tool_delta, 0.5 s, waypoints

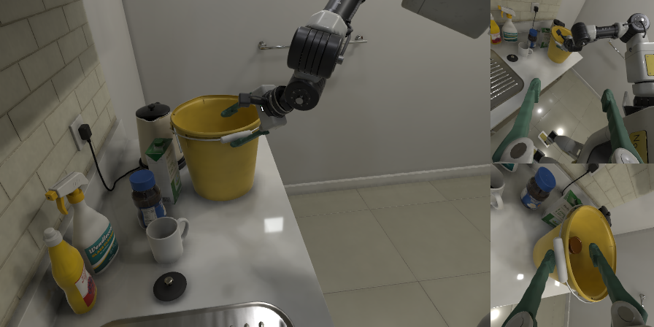R -47 377 742, -66 59 47, -27 -76 59, 69. L 310 94 293, -35 51 78, 74 -36 57, 124. Camera 647, -2 55 83, 100 4 0

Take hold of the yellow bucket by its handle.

R509560480500500500458 L500500500
